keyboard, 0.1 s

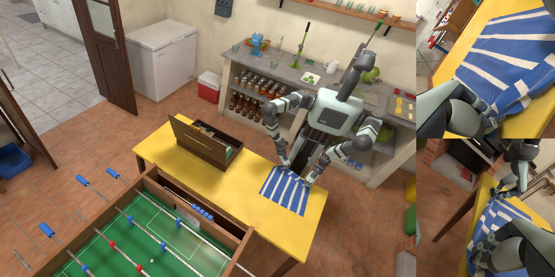R 643 1259 1005, 5 100 8, 51 4 -86, 0, tips 12 31 105, 20 38 104, 4 41 106, -11 38 102. L 765 1259 869, 6 100 7, 68 -9 72, 0, tips 11 -28 105, 15 -39 104, 2 -38 105, -10 -38 102. Base. Camera 1281, 6 71 70, 100 -8 0

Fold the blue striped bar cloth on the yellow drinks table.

R> w1 thumb -1 -8 4 index 1 8 4 middle 0 6 2 ring -1 7 1 L> d1 r1 w1 thumb -1 7 3 index 1 -6 3 middle 0 -8 3 ring -1 -6 1
